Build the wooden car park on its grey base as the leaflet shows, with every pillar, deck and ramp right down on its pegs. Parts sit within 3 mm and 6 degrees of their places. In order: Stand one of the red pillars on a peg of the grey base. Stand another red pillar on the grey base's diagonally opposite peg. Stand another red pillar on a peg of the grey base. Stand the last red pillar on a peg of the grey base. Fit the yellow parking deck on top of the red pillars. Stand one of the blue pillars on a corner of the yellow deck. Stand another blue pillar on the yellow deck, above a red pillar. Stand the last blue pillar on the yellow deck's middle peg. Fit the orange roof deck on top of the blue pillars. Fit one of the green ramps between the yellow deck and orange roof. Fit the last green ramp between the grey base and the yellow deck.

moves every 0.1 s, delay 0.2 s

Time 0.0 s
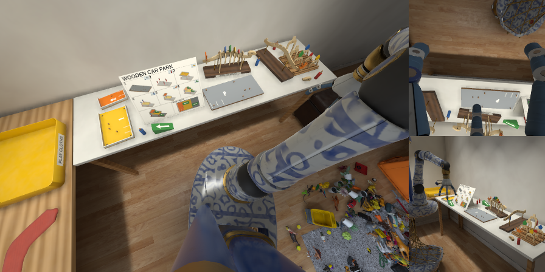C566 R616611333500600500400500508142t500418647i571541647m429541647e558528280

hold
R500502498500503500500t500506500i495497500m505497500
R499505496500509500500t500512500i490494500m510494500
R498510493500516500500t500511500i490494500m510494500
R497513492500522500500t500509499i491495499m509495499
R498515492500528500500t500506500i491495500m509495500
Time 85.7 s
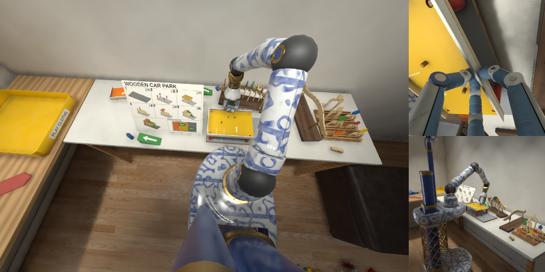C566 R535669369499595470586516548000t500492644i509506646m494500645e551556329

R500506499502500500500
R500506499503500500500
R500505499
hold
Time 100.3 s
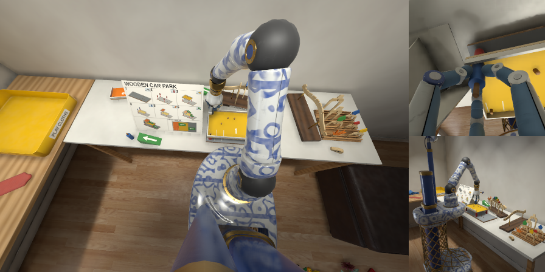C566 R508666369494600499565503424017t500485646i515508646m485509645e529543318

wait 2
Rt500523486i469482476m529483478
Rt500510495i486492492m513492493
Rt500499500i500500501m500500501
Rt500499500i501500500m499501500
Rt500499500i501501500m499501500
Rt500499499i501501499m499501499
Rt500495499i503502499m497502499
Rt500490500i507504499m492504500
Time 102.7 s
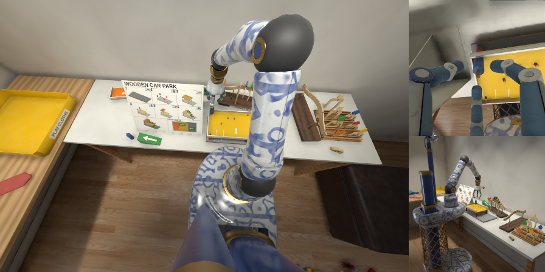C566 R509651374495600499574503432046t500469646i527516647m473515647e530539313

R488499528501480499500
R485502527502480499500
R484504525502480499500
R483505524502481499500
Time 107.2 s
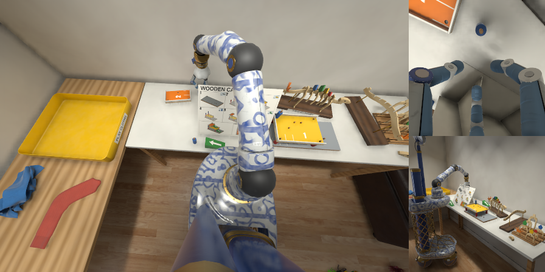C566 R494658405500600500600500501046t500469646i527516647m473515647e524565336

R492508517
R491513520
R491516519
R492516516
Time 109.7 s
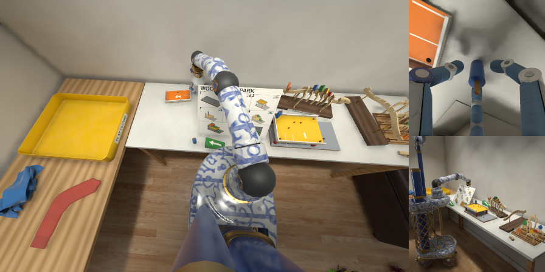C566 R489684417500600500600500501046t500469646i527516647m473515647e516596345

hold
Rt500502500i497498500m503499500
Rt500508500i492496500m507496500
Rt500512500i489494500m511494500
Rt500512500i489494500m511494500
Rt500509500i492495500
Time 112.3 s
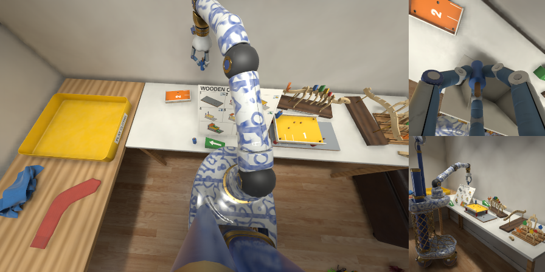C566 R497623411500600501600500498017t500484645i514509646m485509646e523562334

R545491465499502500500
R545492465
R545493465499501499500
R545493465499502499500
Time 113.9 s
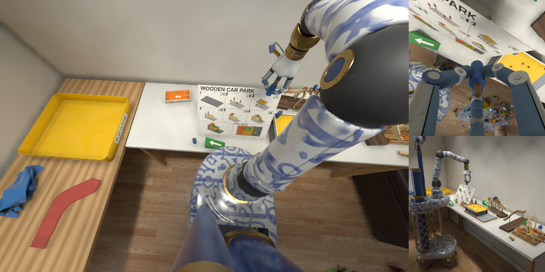C566 R570608352500600501599500490017t500484645i514509646m486509646e542525278

R545497465499501499500
R544503465
R540516469499501500500
R534530474499502500500
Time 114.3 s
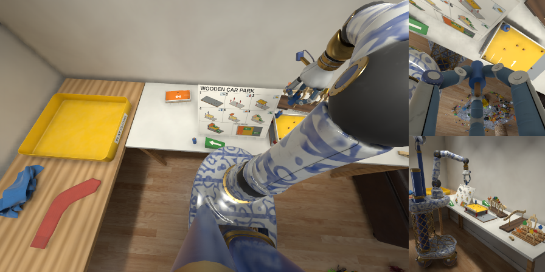C566 R588605337500600501599500488017t500484645i514509646m486509646e542524273

R523543482
R513552489500501499500
R505556495500501499500
R501556499
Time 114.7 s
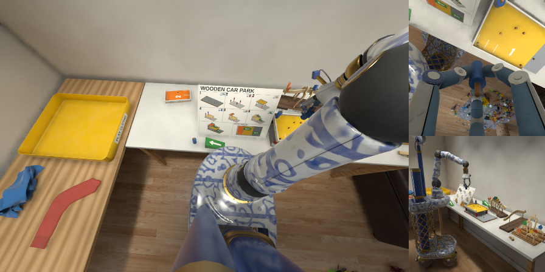C566 R602616326499600500599501486017t500484645i514509646m486509646e547525275

R499554500500501499500
R499550500e522510518
R499543500
R499536500
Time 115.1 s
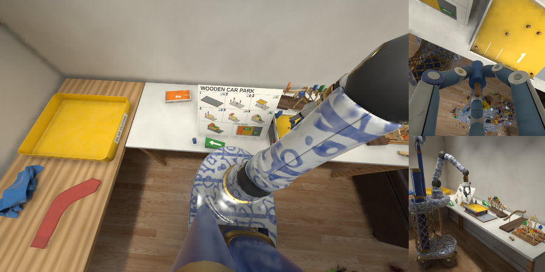C566 R604640325500600500599500485017t500484645i514509646m486509646e555528283

R499527501
R499519500t500525484i468480472
R500510500500501500500
R500503500
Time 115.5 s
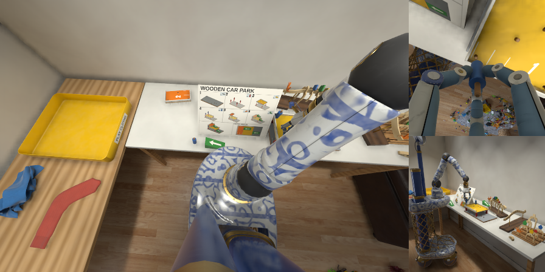C566 R604655325500600500599500485017t500484645i514509646m486509646e562532290

hold
hold
hold
hold
R500502499
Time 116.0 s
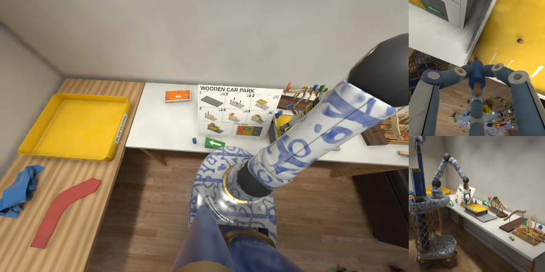C566 R604658325500600500599500484017t500484645i514509646m486509646e564533291

R499504498
R499505498
R499505499
R500506499
R500506499
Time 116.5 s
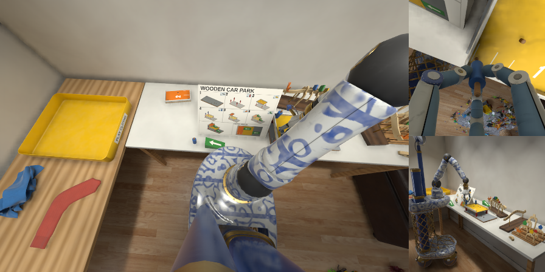C566 R603659324500600500599500484017t500484645i514509646m486509646e564534291

R500506500
R500505500
R500505500
R500506500
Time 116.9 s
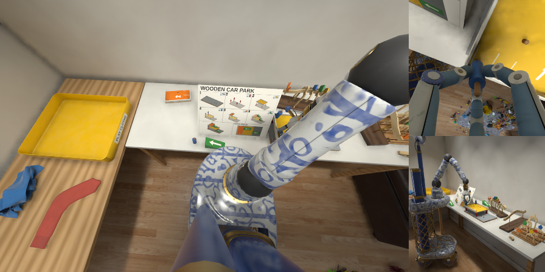C566 R603662324500600500599500484017t500484645i514509646m486509646e566535293

R500506500
R500506500
R500506499
R500505500
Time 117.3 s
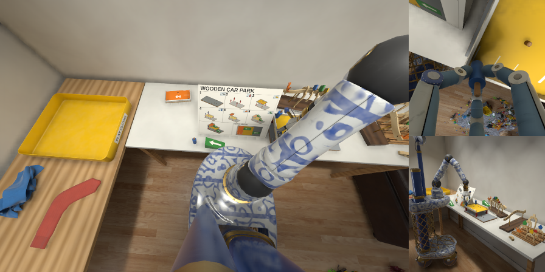C566 R603664324500600500599500484017t500484645i514509646m486509646e567536294

R500505500
R500505500
hold
hold
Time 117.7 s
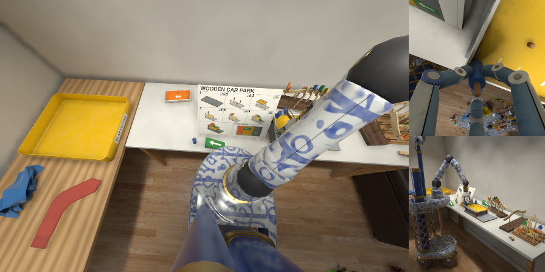C566 R603667324500600500599500484017t500484645i514508645m486508645e568537295

R500500500
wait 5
Rt500514493i482489489m519490489
Rt500499500i499500500m501500500
Ri501500500m499500500
Rt500499500i501501500m499501500
Rt500499500i501501500m499501500
Rt500498500i501501500m498501500
Rt500492500i506504500m494503500
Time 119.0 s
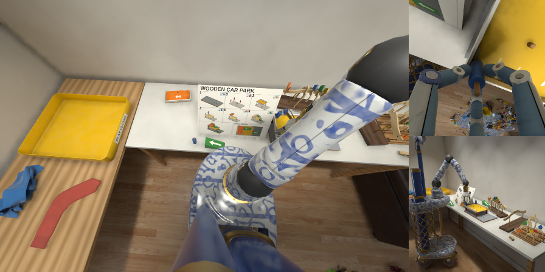C566 R603667324500600500599500484022t500481646i517510646m484510646e568537295

Ri506504500m494503500
Rt500495501
Rt500498501
hold
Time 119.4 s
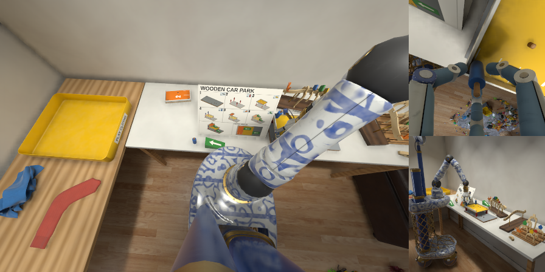C566 R603667324500600500599500484034t500474646i522513646m479512646e568537295

hold
R500491499t500496500i504502500m496502500
R499481500
R496470501
R490466503500499500500
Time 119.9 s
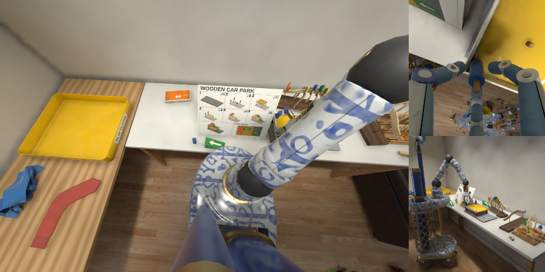C566 R603664324500600500599500484041t500471647i525515646m476514646e567536294

R474475508500498500500
R456487513500497500500
R447496517500496500500
R446500517500495500500
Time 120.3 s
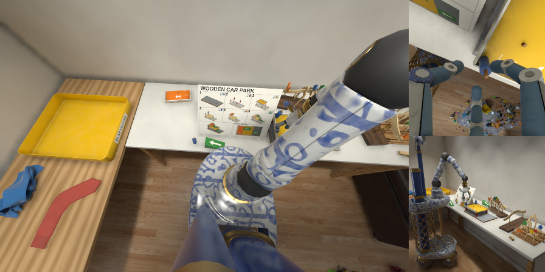C566 R596653327501600500599499486045t500469646i527516646m473515646e558531289

R446503516500495501500
R446503516500494501500
R446503515500494501500
R446503514500494501500
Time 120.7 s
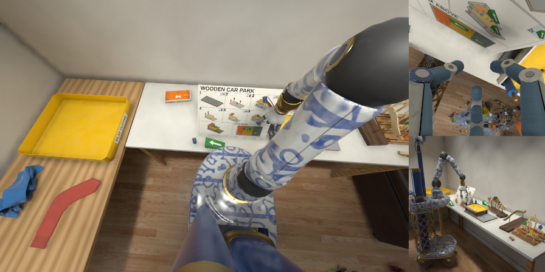C566 R573653333501600500600499493046t500469646i527516646m473515646e549528288

R445503511500493501500
R444503507500493501500
R444503502500493501500
R444503498500493501500
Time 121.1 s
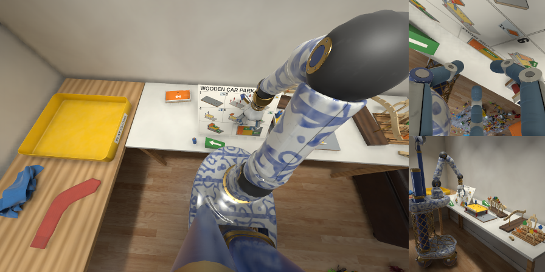C566 R550655339501600500600499502046t500469646i527516646m473515646e543528290

R444503494501494501500
R444503490500494501500
R445502487500494501500
R446502486500494501500
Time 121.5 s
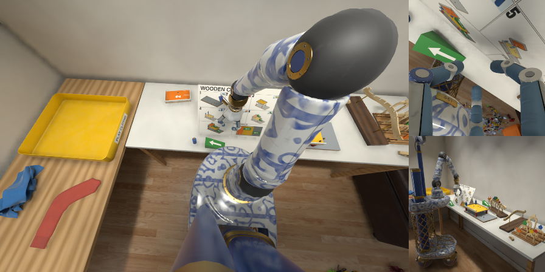C566 R527656338501600501599499512046t500469646i527516646m473515646e536528290

R446503485500494501500e486502505
R446504485500494501500e485504508
R449507486500495501500
R453509487500496501500
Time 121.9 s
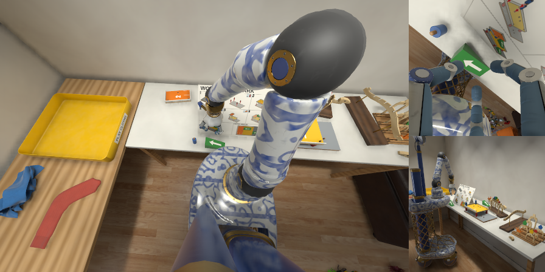C566 R504657332501600500598499520046t500469646i527516646m473515646e529529291

R462513490500497501500
R471516493500497501500
R482517495
R491515497
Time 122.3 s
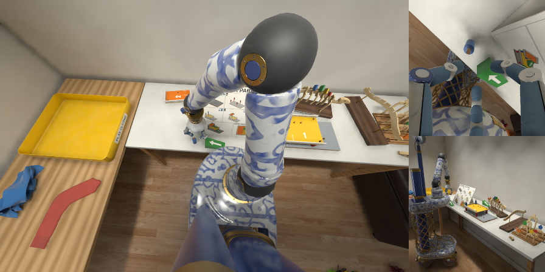C566 R486662328501600501597499526046t500469646i527516646m473515646e520531296

R497509499
hold
hold
hold
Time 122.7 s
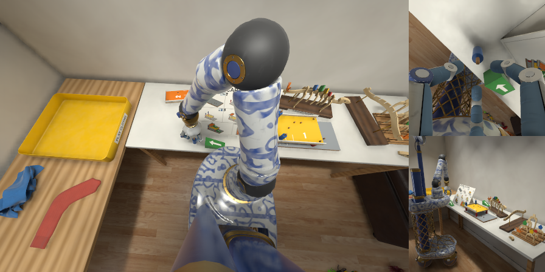C566 R482667327500600501596500527046t500469646i527516646m473515646e515535300

hold
R500505501
R499512501
R498519502
R498522502
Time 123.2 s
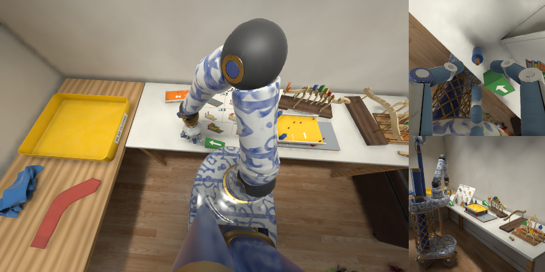C566 R482668327500600501596500527046t500469646i527516646m473515646e514535301

R498522502
R499521501
R500518500500500500500
R500515500
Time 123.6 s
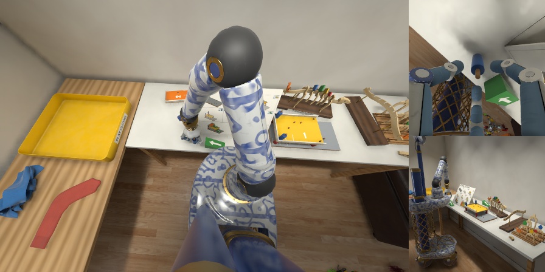C566 R481677328500600500596500527046t500469646i527516646m473515646e509540306

R500512500
R500508500
R500504500
hold
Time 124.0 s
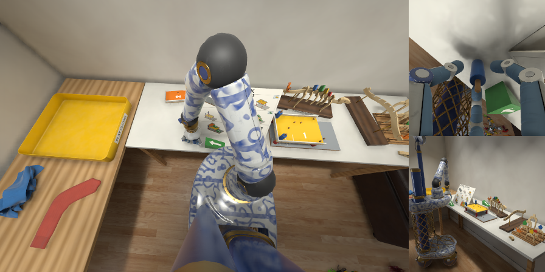C566 R481684328500600500596500527046t500469646i527516646m473515646e504545310

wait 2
Rt500505500i496497500m504498500
Rt500511500i491495500m509495500
Rt500512500i490494500m510495500
Rt500512500i490494500m510495500
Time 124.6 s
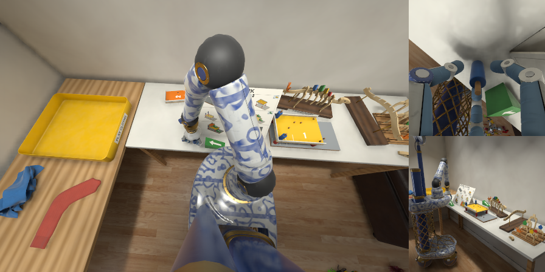C566 R481684328500600500596500527044t500470646i526515646m474515646e503545310

Rt500501500i497498500m503499500
Rt500508496i490494495m510494495
Rt500518490i477487485m523487485
Rt500528483i467481474m533481474
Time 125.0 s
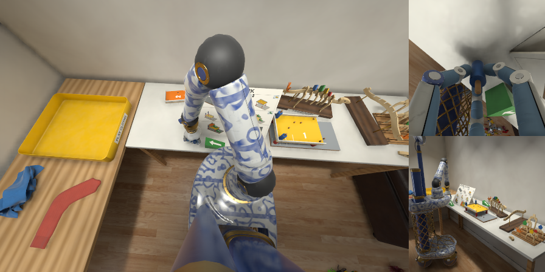C566 R481684328500600500596500527022t500483647i517510647m483510647e503545310

R501495500t500527483i467481473m533481473
R501486500
R504475500m532481474
R509465501e531478484
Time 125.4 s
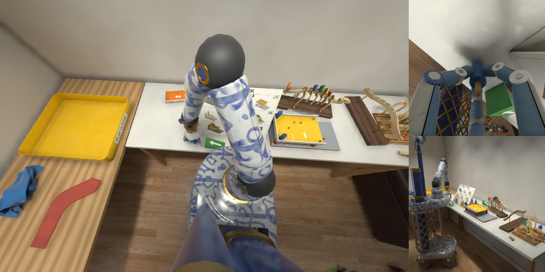C566 R481683328500600500596500527017t500485645i515508645m485509645e504545310

R521461503
R536463505
R546471505
R553480506
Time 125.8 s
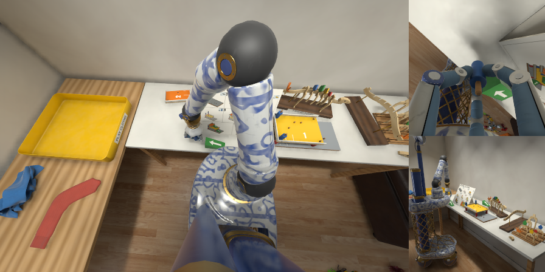C566 R485670328500600501596500527017t500485645i515509645m485509645e515536303

R556487507
R557491506
R558492506
R557492507
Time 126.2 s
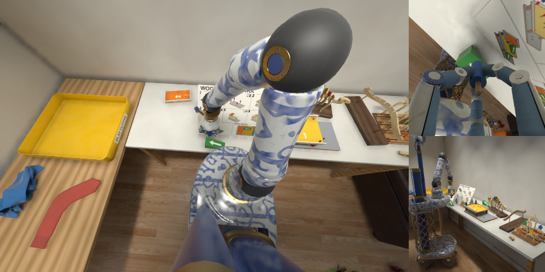C566 R506661331499600501596500527017t500485645i515509645m485509645e530529294

R557492507
R558492507
R558492507
R557492507t500525484i467482473m533482474
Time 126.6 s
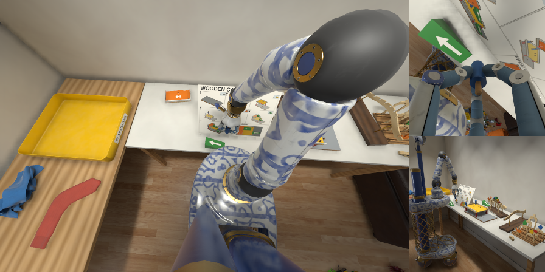C566 R530658333499600500596501527017t500485645i515509645m485509645e538527288

R558492507
R558493507
R558493507501499499500
R558493507
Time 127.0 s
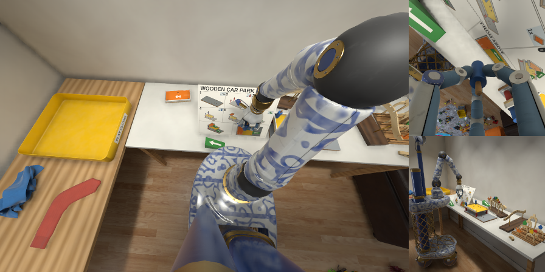C566 R554654335499600500596501527017t500485645i515509645m485509645e545527287

R558492507500500499500
R558492508
R558493508e526509507
R558494507
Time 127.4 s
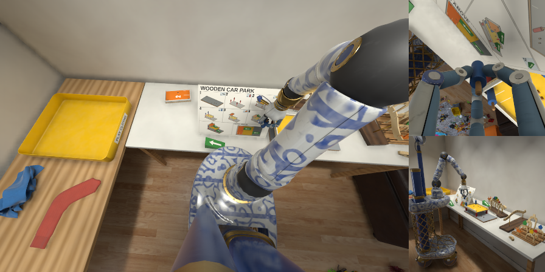C566 R578651337499600501596500528017t500485645i515509645m485509645e552529288

R557496506
R553501506
R545508505
R535516504
